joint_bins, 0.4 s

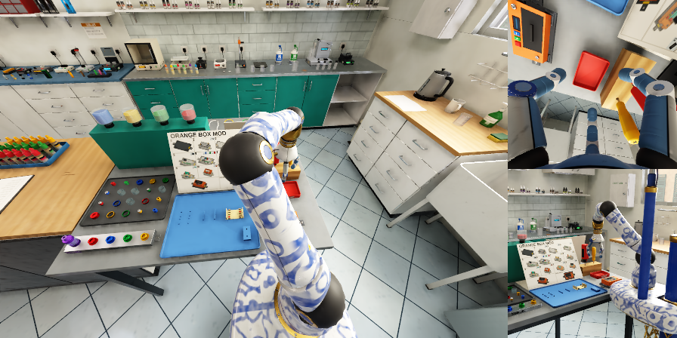R joints -47 39 -72 101 39 70 -26, 505 -27 172, 0 0 -100, 99 -16 0, 88, tips 0 -52 147, 45 26 147, -45 26 147. Torso joints 592. Base. Camera 19 144 716, 68 -6 -73, -9 -100 0

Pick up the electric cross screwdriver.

126 150 107 122 152 145 224 158 128 128 128 128 128 128 128 128 128 128 128 128 128
